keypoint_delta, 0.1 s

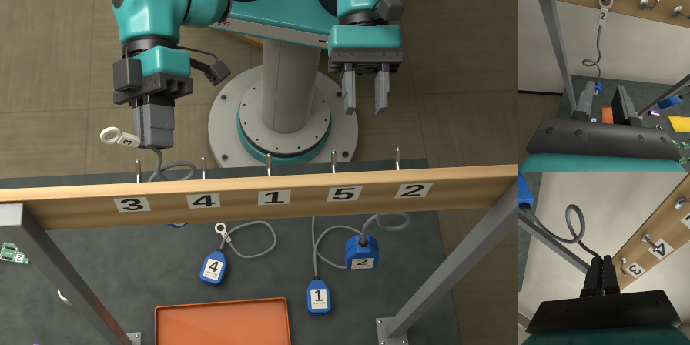R -114 739 388, 7 31 -95, 71 -68 -17, 5. L 161 786 470, 0 25 -97, -100 2 0, 31. Camera 1379, 2 91 42, 100 -2 0

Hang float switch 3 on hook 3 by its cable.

R518495492494496500488506501 L500500500500500500500500500
